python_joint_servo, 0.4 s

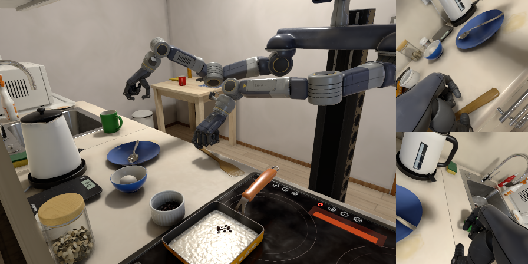R joints 54 84 -47 51 39 -84 21, 599 -570 168, -2 -2 -100, 78 -62 -1, 16, tips 17 25 106, 17 69 108, 6 44 74, -10 40 66, -21 39 59. L joints -26 86 -94 48 55 -68 69, 533 -239 21, 1 0 -100, -97 23 -1, 19, tips 17 -23 107, 17 -70 108, 6 -43 74, -10 -40 66, -21 -39 59. Torso joints 509. Camera 1151 387 447, -63 -68 -38, -72 69 -6
right.servo_j([0.936, 1.465, -0.821, 0.891, 0.683, -1.463, 0.369])
right.gripper.move(0.016)
right.move_thumb(0.017, 0.025, 0.106)
right.move_index(0.017, 0.069, 0.108)
right.move_middle(0.006, 0.044, 0.074)
right.move_ring(-0.010, 0.040, 0.066)
right.move_little(-0.021, 0.039, 0.059)
left.servo_j([-0.450, 1.505, -1.635, 0.838, 0.957, -1.189, 1.211])
left.gripper.move(0.019)
left.move_thumb(0.017, -0.023, 0.107)
left.move_index(0.017, -0.070, 0.108)
left.move_middle(0.006, -0.043, 0.074)
left.move_ring(-0.010, -0.040, 0.066)
left.move_little(-0.021, -0.039, 0.059)
torso.move(0.509)

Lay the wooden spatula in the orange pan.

right.move_little(-0.022, 0.039, 0.059)
left.servo_j([-0.406, 1.500, -1.634, 0.891, 0.953, -1.188, 1.201])
left.gripper.move(0.018)
left.move_thumb(0.017, -0.024, 0.106)
left.move_middle(0.006, -0.044, 0.074)
left.move_ring(-0.010, -0.040, 0.067)
left.move_little(-0.021, -0.039, 0.060)
